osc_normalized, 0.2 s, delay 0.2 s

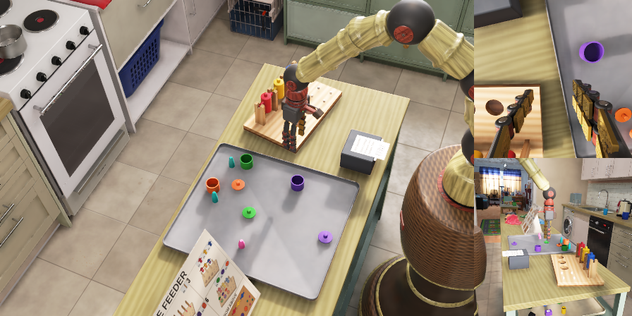R 539 -240 133, 1 -1 -100, 50 86 0, 63. Base. Camera 557 1012 1580, 9 -63 -77, -100 -6 -7

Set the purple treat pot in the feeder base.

[-0.011, 0.225, -0.090, 0.000, 0.000, 0.000, 0.04, 0.000, 0.000, 0.000]
